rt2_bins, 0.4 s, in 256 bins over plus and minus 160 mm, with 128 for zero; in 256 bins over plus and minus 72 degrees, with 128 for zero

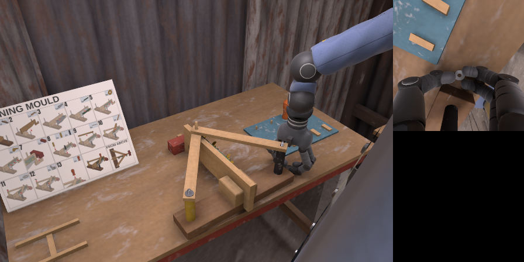R 573 -471 824, 0 0 -100, -94 -33 -1, 11, tips 0 -17 158, 15 16 160, -15 16 160. Base. Camera 58 247 1593, 67 -45 -59, -58 -82 -3

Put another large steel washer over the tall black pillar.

0 123 130 165 128 128 117 255 128 128 128 128 128 128 128 128 128 128 128 128
